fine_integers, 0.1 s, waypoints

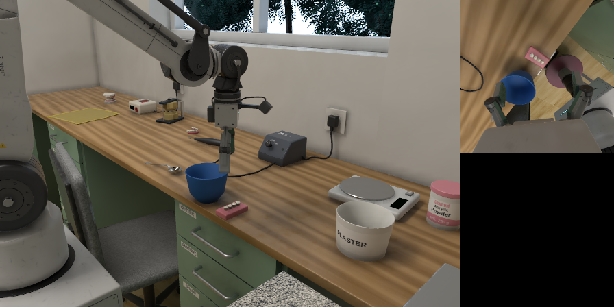R 495 -101 143, 0 0 -100, -73 -69 0, 126. Base. Camera -86 -771 485, 62 71 -34, 75 -66 0
49495,-10141,14251,-28844,12384,39,12598,0,0,0

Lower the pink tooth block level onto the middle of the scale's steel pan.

49994,-10586,12057,-27814,14552,33,12600,-59,0,0
